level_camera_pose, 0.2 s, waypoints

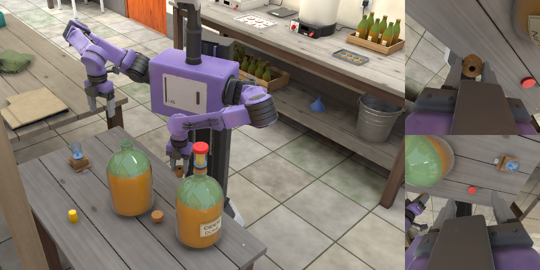R -356 771 1271, 0 100 0, -90 0 43, 73. L -69 1003 1219, 0 100 0, -97 0 26, 41. Base. Camera 1808, 1 57 82, 100 -2 0
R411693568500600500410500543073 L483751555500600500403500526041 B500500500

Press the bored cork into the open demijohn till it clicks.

R400703574500600500410500543068 L479735553500600500403500526031
